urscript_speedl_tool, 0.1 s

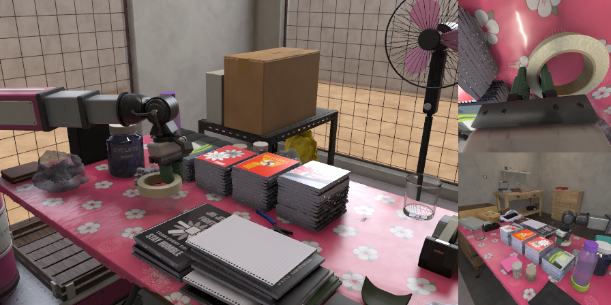R -150 454 1040, 12 99 -11, -67 0 -74, 22. Camera 512, 0 35 94, 100 0 0

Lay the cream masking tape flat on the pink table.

speedl(in_tool([-0.007, 0.003, 0.076, 0.00, 0.00, 0.00]), a=5)
rq_move(255)
